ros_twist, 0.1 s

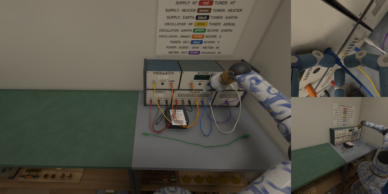R 666 -215 183, 65 -2 -76, -76 1 -65, 16, tips 0 -16 132, 14 8 132, -14 8 132. Base. Head 1 39. Camera 26 153 623, 78 2 -63, 2 -100 0

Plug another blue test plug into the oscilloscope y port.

twist: {linear: {x: 0.000, y: 0.000, z: 0.000}, angular: {x: 0.00, y: 0.00, z: 0.00}}
gripper: {position: 0.018}
thumb: {thumb_x: 0.000, thumb_y: 0.010, thumb_z: -0.001}
index: {index_x: 0.000, index_y: 0.000, index_z: 0.000}
middle: {middle_x: 0.000, middle_y: 0.000, middle_z: 0.000}
cmd_vel: {linear: {x: 0.000, y: 0.000}, angular: {z: 0.00}}
head: {pan: 0.00, tilt: 0.00}
